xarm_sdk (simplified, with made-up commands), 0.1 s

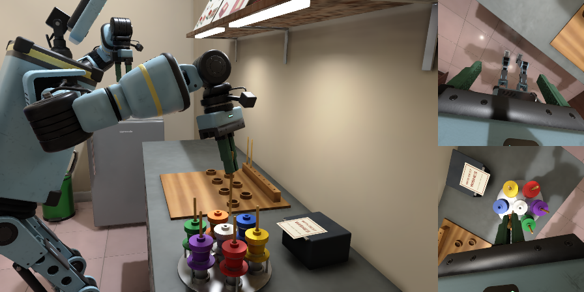R 282 -713 232, 11 -23 -97, -92 -40 -1, 5. L 347 114 364, 0 0 -100, 0 -100 0, 110. Base. Camera -129 -1251 456, 56 79 -26, 82 -57 1
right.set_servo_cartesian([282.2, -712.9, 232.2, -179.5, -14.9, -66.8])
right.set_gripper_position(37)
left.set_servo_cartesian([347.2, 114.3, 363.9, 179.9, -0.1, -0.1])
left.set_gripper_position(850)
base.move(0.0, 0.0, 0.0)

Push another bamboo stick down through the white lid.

right.set_servo_cartesian([274.3, -721.1, 232.8, -179.8, -15.2, -67.6])
right.set_gripper_position(0)
left.set_servo_cartesian([347.7, 114.4, 363.8, 180.0, -0.1, -0.1])
base.move(0.0, -0.2, 0.0)
